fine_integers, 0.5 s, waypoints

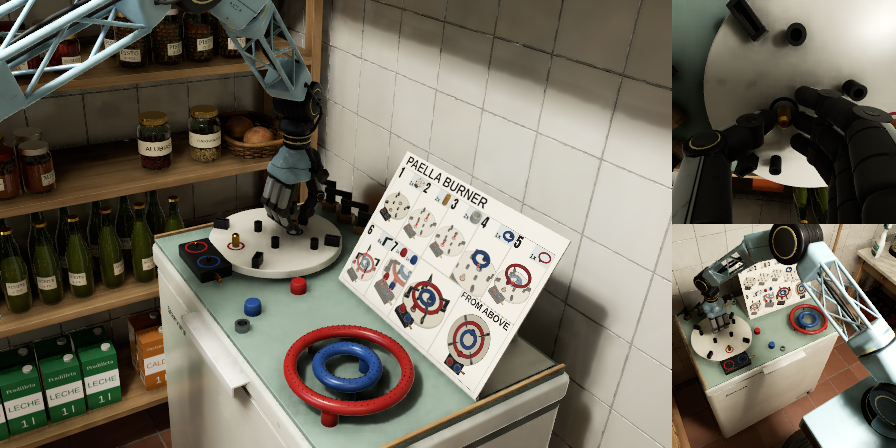R 819 257 926, 0 0 -100, -100 -6 0, 17, tips 0 -21 176, 30 19 178, 0 19 178, -30 19 178. Base. Camera 119 -906 1623, 51 73 -46, 83 -55 5
81858,25717,92593,22886,-21480,54,1702,0,-2109,17600,3034,1922,17766,0,1923,17821,-3034,1931,17790,0,0,0

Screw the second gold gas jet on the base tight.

81922,25706,92567,22880,-21484,51,0,0,-537,17038,3034,1165,17568,0,987,17562,-3034,1077,17567,-1,0,-1
